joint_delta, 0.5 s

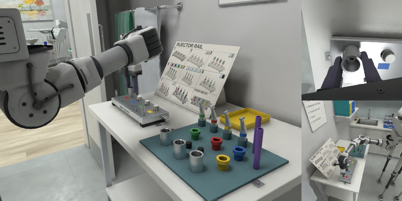R joints -2 104 -99 70 -74 86 63, 738 379 64, 0 0 -100, 14 -99 0, 34. Torso joints 610. Base. Camera 155 -544 370, 57 76 -32, 79 -61 -5

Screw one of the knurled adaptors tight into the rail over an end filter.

R497505490493515498649490 B500500500
